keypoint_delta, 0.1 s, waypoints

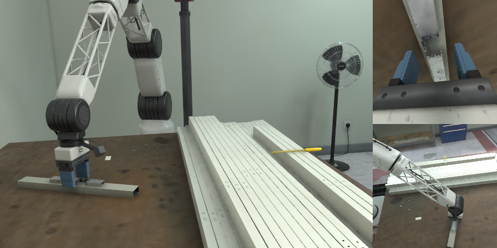R -336 375 957, 0 100 0, -26 0 -96, 62. Camera 411, -1 23 97, 100 3 0

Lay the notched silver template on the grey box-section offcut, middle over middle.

R500489500501501504498500496
